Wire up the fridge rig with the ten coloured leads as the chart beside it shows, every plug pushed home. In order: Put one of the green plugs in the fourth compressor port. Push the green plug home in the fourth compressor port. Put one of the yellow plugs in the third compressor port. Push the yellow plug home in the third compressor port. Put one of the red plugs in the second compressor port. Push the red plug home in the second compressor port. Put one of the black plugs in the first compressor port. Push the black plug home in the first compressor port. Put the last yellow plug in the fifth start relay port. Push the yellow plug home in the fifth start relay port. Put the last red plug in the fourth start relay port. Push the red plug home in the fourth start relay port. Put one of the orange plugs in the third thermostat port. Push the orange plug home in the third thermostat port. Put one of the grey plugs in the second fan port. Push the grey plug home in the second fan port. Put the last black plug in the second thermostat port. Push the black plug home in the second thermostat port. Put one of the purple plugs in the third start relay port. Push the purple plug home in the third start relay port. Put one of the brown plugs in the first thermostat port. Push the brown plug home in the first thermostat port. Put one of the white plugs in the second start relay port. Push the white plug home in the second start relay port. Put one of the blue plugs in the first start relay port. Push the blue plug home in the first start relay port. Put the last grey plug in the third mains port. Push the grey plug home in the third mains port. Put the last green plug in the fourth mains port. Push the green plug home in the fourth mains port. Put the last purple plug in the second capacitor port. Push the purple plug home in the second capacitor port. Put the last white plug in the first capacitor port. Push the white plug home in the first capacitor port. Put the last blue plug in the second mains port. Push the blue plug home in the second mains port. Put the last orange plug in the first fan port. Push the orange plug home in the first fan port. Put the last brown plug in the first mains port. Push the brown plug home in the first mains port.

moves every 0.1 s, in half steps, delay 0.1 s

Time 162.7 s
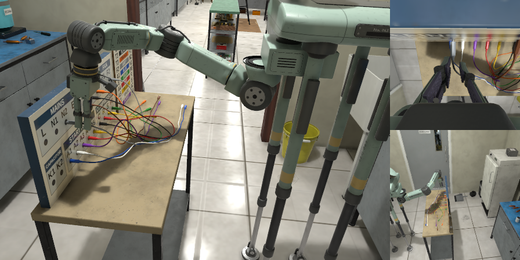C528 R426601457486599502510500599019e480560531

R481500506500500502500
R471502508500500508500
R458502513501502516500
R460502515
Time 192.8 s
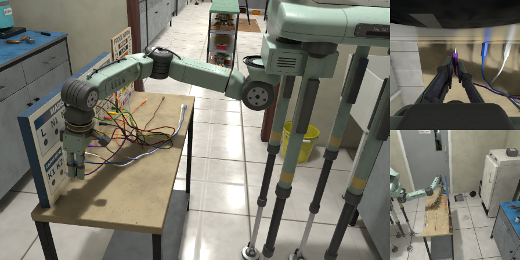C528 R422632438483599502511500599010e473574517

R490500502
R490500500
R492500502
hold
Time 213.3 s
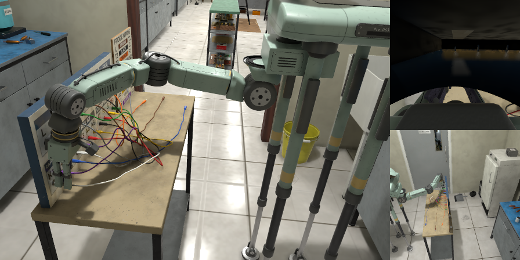C528 R417632427483598502509500600010e472576504

R496498501500502500509
R496500501
hold
R504502499
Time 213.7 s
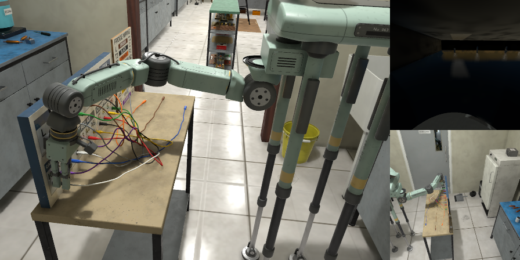C528 R416632427484599502510500599019e472576504

R525506501500500498500
R543512501499500494500
R533510503
R510502508
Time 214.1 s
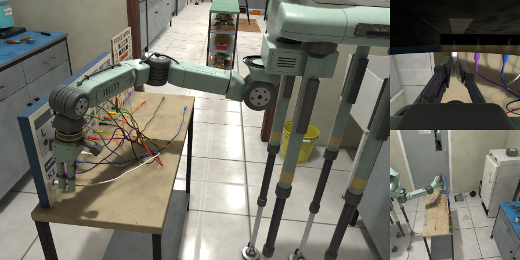C528 R421633427485599501510500599019e472576507

R492500508
R479500507500500502500e501494496
R465502510502500510500
R452500517502502520500
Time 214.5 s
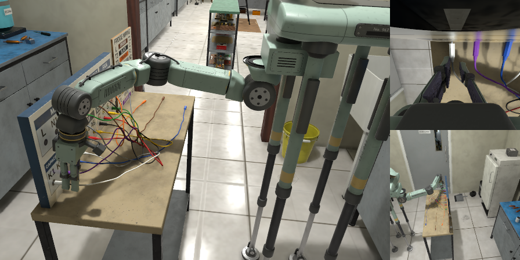C528 R422634428486599501510500600019e472576508

R457502518
R457500518
hold
hold
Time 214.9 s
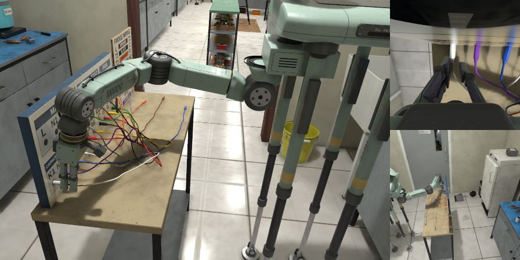C528 R421634428481598501507500600019e472576508

R480500504
R501496496501508512500
R515480493e505476505
R526460496
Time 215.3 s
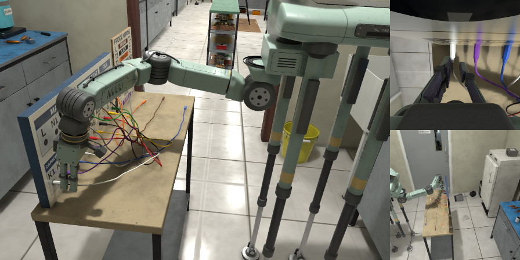C528 R421634428479598502509500600019e472576509

R540438504500506502500
R546426515500510500500
R548410531500512500500e517446531
R547400545500514498500e522442542
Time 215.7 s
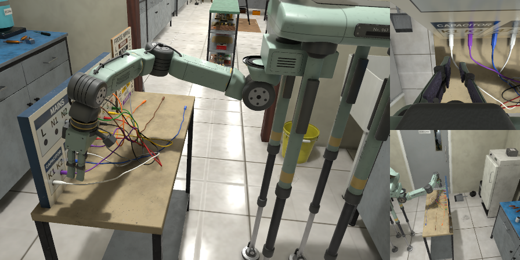C528 R428622428477597503514500599019e473568511

R546400560500520498500e526442552
R544410572500524498500e529446557
R543428585500526498500e533456568
R545442601499528496500e538464582
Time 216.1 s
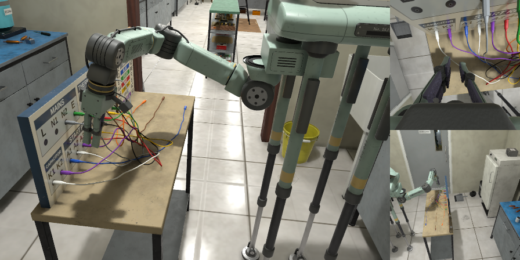C528 R439601440477597505527501596019e479556522

R544460607499530496500e540476590
R545474611499530496500e545484593
R544486615499530496500e552490597
R543494622499532496500
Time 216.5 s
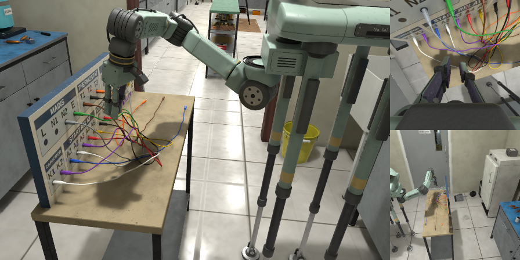C528 R449591462480598508547502588019e489550542

R542498620499530496500
R542500618501530496500
R543500622502532498500e576508588
R543500622500532498500e586510584
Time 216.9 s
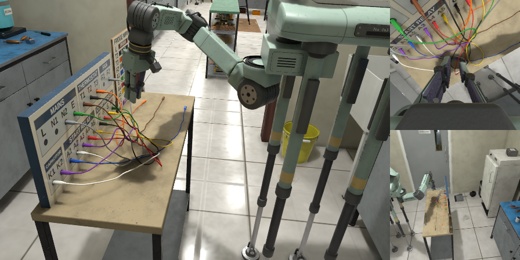C528 R458591488483598511565503576019e502551562

R542500620499530496500e586516577
R542500618499530496500e587522569
R542502620499532496500e594524565
R542500620500532498500e602520556
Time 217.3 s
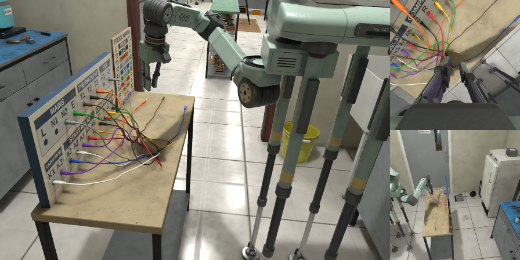C528 R468590513487598513581503559019e522555579

R542500620500530498500e620500543
R542502618499530496500e615500532
R542506618499530496500e612506525
R541514614500530498500e613500512
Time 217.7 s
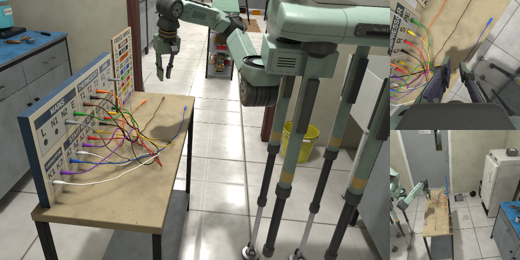C528 R478591539492599515592502538019e546557589

R541528612500530498500e602512508
R540542610500530498500e590524507
R537558603500528498500e585512498
R534570591500526498500e575514496
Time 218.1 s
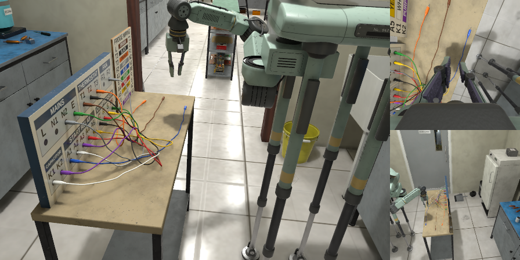C528 R487597563496599514599501517019e569560591

R531576577500526500500e555530500
R524580564500522500500e540542506
R519572549500518500500e526536505
R514560536500514500500
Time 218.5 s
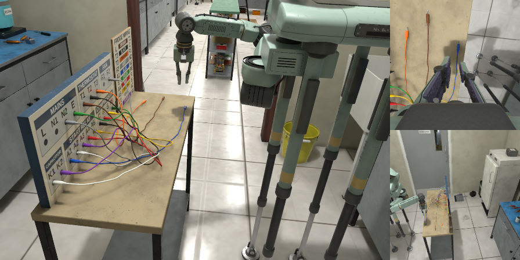C528 R494613581500599514600500498019e582566591

R509544525502510500500
R505528515502506500500
R504512507
hold
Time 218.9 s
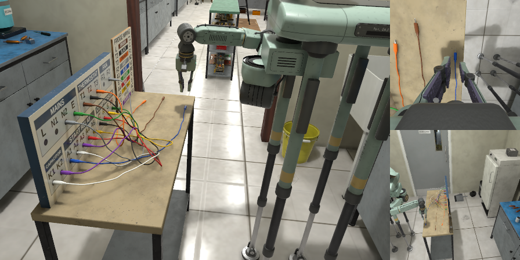C528 R497623586501599514599500490019e585571591

hold
hold
R498518490
R499540484
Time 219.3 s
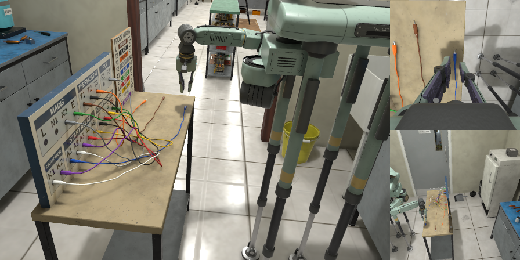C528 R497624587501599514599500490019e585572591

R498560482e495522505
R499570486e495526505
R500568492e499532506
R500554498e499526504
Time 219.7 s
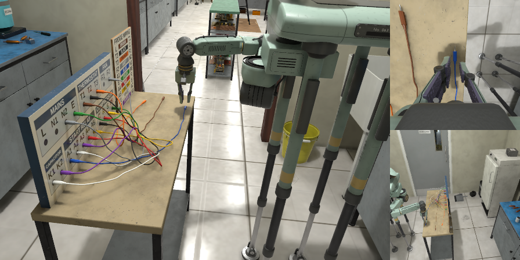C528 R497637583502599514599500490019e584576593

R500540498
R500528498
R500516500
R500508500
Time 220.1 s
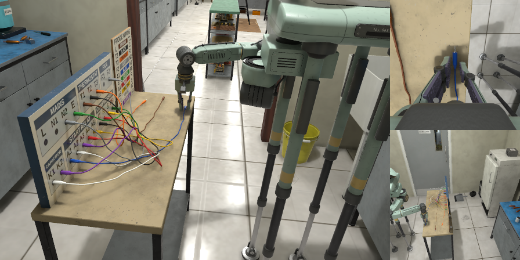C528 R497645583502599514599500490019e584581594

hold
R500502500500500500481
hold
hold
hold
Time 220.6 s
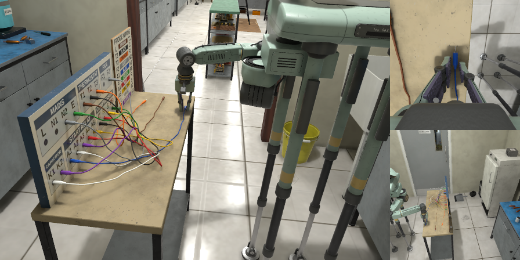C528 R496646583501599514599500490015e584582594

hold
hold
hold
hold
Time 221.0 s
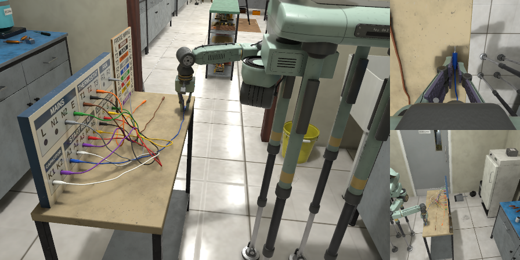C528 R497646583501599514599500490010e584582594

R500480500
R500456498
R498430492500494500500
R495414485500488500500e494456493
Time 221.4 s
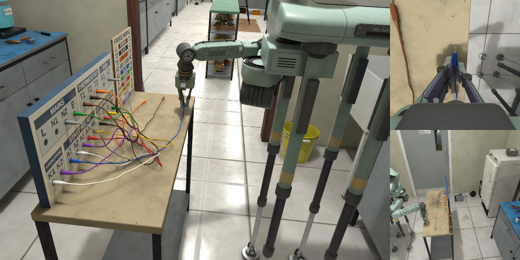C528 R497639583501599514600500490010e584580593

R488400474500484498500e484444493
R484390463500480498500e476444493
R482388453500476500500e470448492
R478394445500474500500e463450492
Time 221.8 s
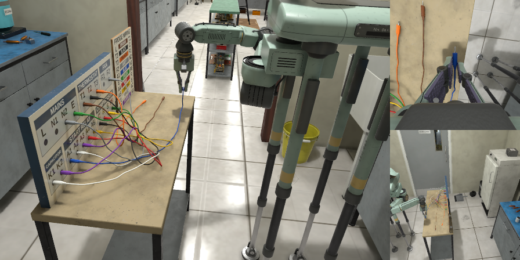C528 R494617576499599515600500504010e581569592

R473404432500470498500e449452493
R468418419498468498500e439456491
R461436406498468500500
R459452396500468500500e408474493
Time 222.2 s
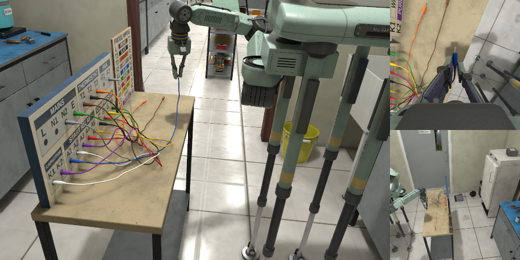C528 R487597561496599514597500526010e571558590

R455468389500468500500
R455484387498468500500e394488484
R455494387498468500500e392490476
R454498385498468500500e396484465
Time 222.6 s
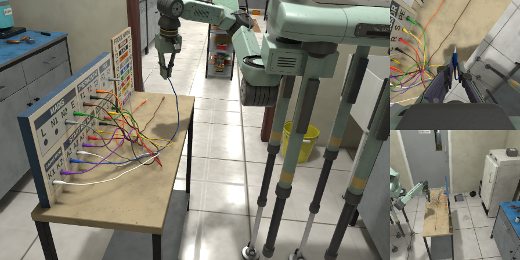C528 R477591537493599513587500549010e550553588

R454500385500470500500
R456502385500468500500
R455500387498468502500e390508448
R455500387498468502500e389516440
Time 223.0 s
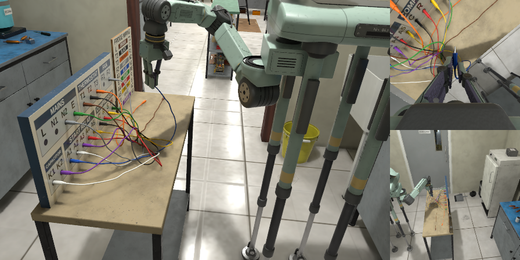C528 R467590512491599511573499568010e527549578

R454502385498468500500e403504429
R455502387498468500500
R454502385498468502500
R455502387498470502500
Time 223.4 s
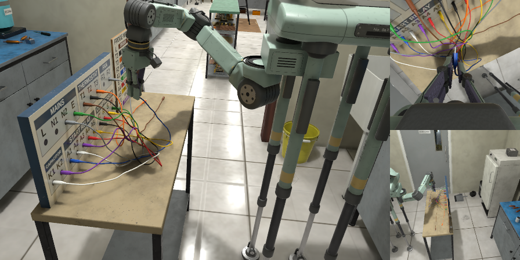C528 R457591486489599508555499584010e504550563

R455504387498470502500e439500409
R455506387498468502500e445502406
R453510387498470502500e449510405
R451518388498472500500e454514400
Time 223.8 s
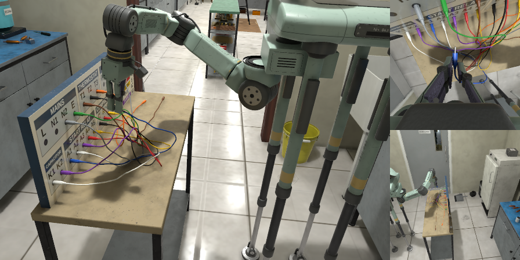C528 R447591462487599505534500594010e489550543

R450528400500476502500
R445532416498478502500
R436530450498482502500
R432524486498486502500
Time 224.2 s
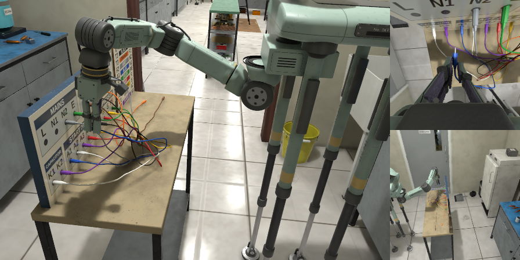C528 R435597441487599503516499599010e480555522

R442512505498492502500
R455504508e498504490
R469502507
R479500505
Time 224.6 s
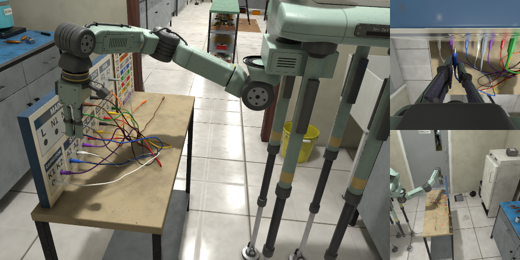C528 R424600441486599502511500599010e477559516

R484500503500500500500
R488500503
R490500502
R492500502
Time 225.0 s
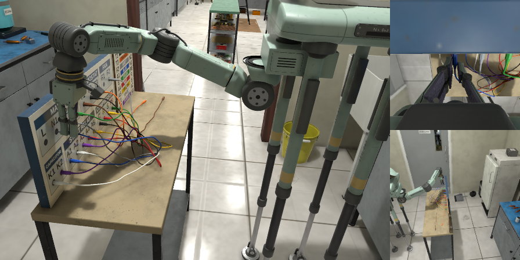C528 R421599442486599502511500599010e477559515

R494500501
hold
hold
R490500502
R482500504500500502500
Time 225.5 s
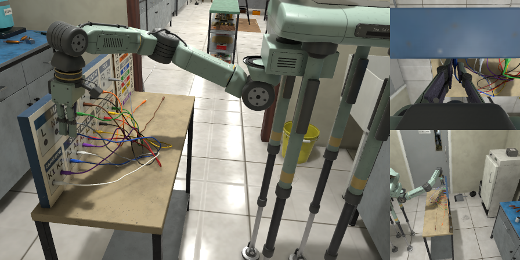C528 R420599442486599502511500599010e477559514

R480500504499500506500
R480502504
R486500503
R494500501500502500510
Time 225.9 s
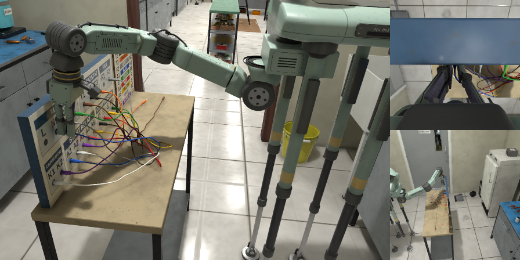C528 R419599442486599501510500599010e477560514

R496500501500502500508
hold
hold
R504500501
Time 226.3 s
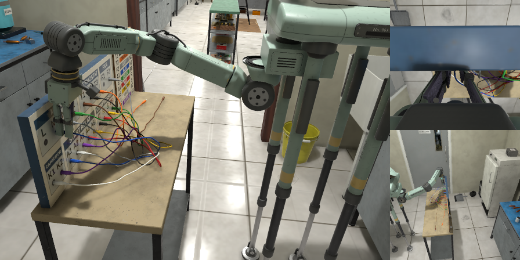C528 R418600442486599502511500599018e476560514

R525508501500498500500
R541512501e504494530
R534508505
R512502508
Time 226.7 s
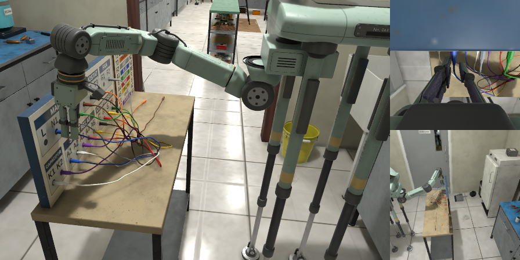C528 R423601442486599502511500599018e477559517

R491502506
R479502505500500502500
R469502509502500510500
R456502516501502516500
